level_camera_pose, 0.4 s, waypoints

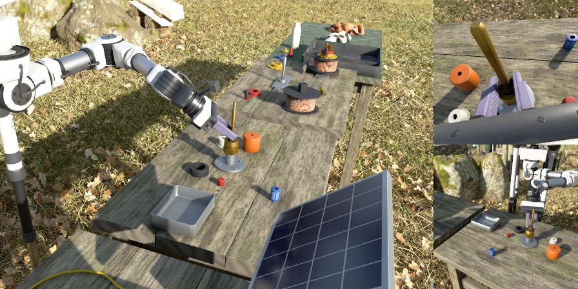R 72 506 1075, 80 60 0, 0 1 -100, 22. Camera 612, 3 45 89, 100 -6 0
R518627519580560500500501400022

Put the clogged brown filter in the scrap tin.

R518614519581559501500501400015
